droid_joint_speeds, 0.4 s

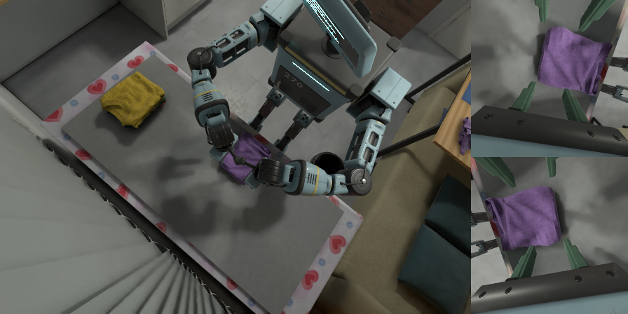R joints 99 19 -73 80 89 -98 -31, 523 -64 131, -11 16 -98, 99 1 -11, 54. L joints 103 21 -78 82 93 -93 -29, 520 61 134, -9 -17 -98, -100 1 9, 54. Torso joints 472. Base. Camera 826 37 1086, -32 -7 -95, -62 77 16

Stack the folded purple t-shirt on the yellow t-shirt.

[-0.04, -0.06, -0.10, -0.22, -0.02, 0.11, -0.16, 0.51, -0.08, -0.08, -0.06, -0.25, -0.02, 0.06, -0.17, 0.51, -0.002, 0.000, 0.000, 0.000]
